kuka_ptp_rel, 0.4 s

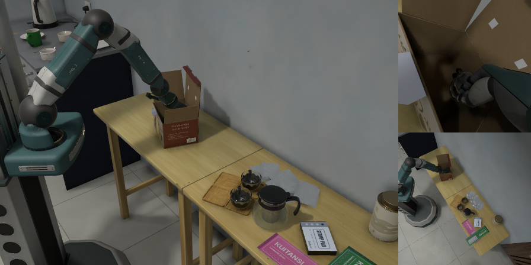R joints -37 40 109 0 -6, 497 340 78, -4 -11 -99, 75 66 -10, 0, tips 15 37 124, 20 51 126, 4 53 124. Torso joints 612. Base. Camera 550 -1075 923, 2 85 -53, 100 -3 -1

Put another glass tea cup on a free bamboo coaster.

PTP_REL {A1 -3.15, A2 -0.20, A3 -0.55, A4 0.62, A5 -0.26}
SET_thumb({thumb_x 0.7, thumb_y 6.2, thumb_z -4.0})
SET_index({index_x -0.2, index_y -4.7, index_z -2.7})
SET_middle({middle_x -0.5, middle_y -1.4, middle_z -0.3})
